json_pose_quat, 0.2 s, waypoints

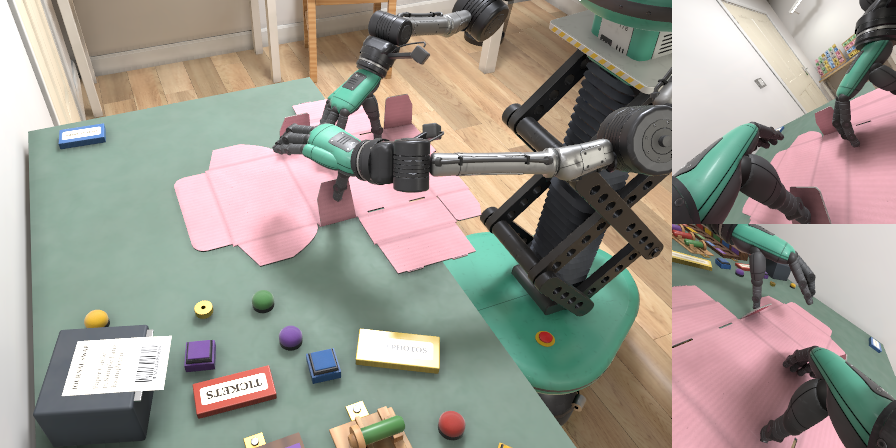R 515 -65 818, 0 21 -98, 96 26 6, 90, tips 15 -6 124, 21 98 125, 3 99 125, -12 99 122, -28 99 105. L 637 47 879, 26 -47 -84, -42 73 -54, 96, tips 16 13 123, 21 -105 124, 4 -106 126, -12 -107 122, -28 -104 102. Base. Camera 886 799 1482, -26 -69 -68, -93 36 0
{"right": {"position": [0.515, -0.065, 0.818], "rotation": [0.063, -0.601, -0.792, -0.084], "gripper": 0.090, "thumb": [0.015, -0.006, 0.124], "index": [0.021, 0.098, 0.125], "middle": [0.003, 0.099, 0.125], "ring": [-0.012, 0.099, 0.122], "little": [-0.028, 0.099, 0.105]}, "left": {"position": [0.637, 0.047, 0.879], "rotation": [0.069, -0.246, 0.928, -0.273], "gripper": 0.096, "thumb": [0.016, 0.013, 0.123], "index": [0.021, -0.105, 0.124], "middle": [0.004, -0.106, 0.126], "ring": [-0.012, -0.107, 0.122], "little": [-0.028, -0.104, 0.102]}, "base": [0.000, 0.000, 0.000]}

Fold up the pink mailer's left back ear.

{"right": {"position": [0.512, -0.063, 0.803], "rotation": [0.065, -0.598, -0.794, -0.085], "gripper": 0.074, "thumb": [0.016, 0.002, 0.126], "index": [0.021, 0.098, 0.126], "middle": [0.004, 0.100, 0.125], "ring": [-0.012, 0.098, 0.122]}, "left": {"position": [0.639, 0.025, 0.855], "rotation": [0.065, -0.244, 0.930, -0.266], "thumb": [0.017, 0.011, 0.124], "index": [0.021, -0.106, 0.125], "little": [-0.028, -0.105, 0.102]}}
